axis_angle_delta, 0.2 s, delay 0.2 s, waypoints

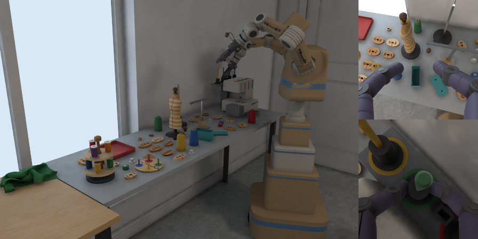R 509 -384 254, 51 14 -85, 25 -97 -1, 21, tips 0 -18 145, 0 19 146. L 488 321 480, 69 -18 -71, -26 -97 0, 37, tips 0 27 146, 0 -27 146. Base. Camera 344 2223 721, 19 -94 -30, -98 -19 0

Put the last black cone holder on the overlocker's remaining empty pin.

right position: 0.0 0.0 -0.1; rotation: -0.48 0.81 0.33 0.2; gripper: 2.5; thumb: 0.0 -0.4 0.0; index: 0.0 0.3 0.0
left position: 1.6 1.4 -4.9; gripper: 6.4; thumb: 0.0 1.4 0.0; index: 0.0 -1.3 0.0
base: 0.0 0.1 0.0
